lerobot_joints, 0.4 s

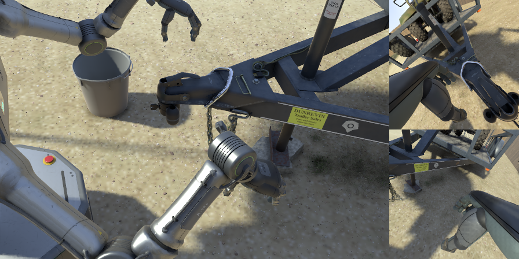R joints 38 47 97 52 -98 29, 685 -429 625, -11 23 -97, 99 -9 -13, 91, tips 18 3 149, 25 111 150, 5 113 149, -15 110 145, -33 111 128. L joints 47 24 102 31 -107 12, 723 258 644, -1 -4 -100, -98 21 0, 82, tips 18 -5 148, 25 -105 149, 5 -105 149, -15 -106 145, -33 -111 128. Torso joints 331. Camera 327 -973 1462, 25 66 -71, 94 -33 3
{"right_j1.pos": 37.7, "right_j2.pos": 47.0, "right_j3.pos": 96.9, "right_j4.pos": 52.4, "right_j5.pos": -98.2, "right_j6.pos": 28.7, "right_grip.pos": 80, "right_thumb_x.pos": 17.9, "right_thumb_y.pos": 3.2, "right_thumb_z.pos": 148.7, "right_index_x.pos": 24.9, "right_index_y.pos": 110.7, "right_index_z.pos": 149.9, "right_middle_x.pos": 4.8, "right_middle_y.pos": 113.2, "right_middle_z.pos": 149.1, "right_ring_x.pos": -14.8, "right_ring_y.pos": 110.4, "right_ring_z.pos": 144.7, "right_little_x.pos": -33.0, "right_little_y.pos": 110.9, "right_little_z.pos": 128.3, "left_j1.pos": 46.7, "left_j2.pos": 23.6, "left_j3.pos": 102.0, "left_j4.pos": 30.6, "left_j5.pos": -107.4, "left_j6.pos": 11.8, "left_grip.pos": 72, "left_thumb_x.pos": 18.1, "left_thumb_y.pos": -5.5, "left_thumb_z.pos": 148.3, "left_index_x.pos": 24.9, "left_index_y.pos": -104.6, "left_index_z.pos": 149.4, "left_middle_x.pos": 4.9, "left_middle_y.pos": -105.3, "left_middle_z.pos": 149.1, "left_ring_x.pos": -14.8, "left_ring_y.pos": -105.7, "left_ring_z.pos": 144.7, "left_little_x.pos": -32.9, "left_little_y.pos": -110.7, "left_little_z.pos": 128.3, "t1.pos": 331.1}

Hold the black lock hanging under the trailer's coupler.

{"right_j1.pos": 36.9, "right_j2.pos": 37.2, "right_j3.pos": 94.0, "right_j4.pos": 58.5, "right_j5.pos": -99.2, "right_j6.pos": 49.4, "right_grip.pos": 69, "right_thumb_x.pos": 18.5, "right_thumb_y.pos": 16.3, "right_thumb_z.pos": 148.5, "right_index_x.pos": 24.9, "right_index_y.pos": 103.7, "right_index_z.pos": 150.1, "right_middle_x.pos": 4.8, "right_middle_y.pos": 106.2, "right_middle_z.pos": 149.1, "right_ring_x.pos": -14.8, "right_ring_y.pos": 108.4, "right_ring_z.pos": 144.7, "right_little_x.pos": -33.0, "right_little_y.pos": 110.6, "right_little_z.pos": 128.6, "left_j1.pos": 47.2, "left_j2.pos": 28.2, "left_j3.pos": 91.4, "left_j4.pos": 53.7, "left_j5.pos": -98.8, "left_j6.pos": -6.1, "left_grip.pos": 45, "left_thumb_x.pos": 18.1, "left_thumb_y.pos": -21.4, "left_thumb_z.pos": 148.3, "left_index_x.pos": 24.9, "left_index_y.pos": -90.6, "left_index_z.pos": 149.4, "left_middle_x.pos": 4.9, "left_middle_y.pos": -90.8, "left_middle_z.pos": 149.1, "left_ring_x.pos": -14.8, "left_ring_y.pos": -91.3, "left_ring_z.pos": 144.7, "left_little_x.pos": -32.8, "left_little_y.pos": -94.2, "left_little_z.pos": 129.8, "t1.pos": 331.1}
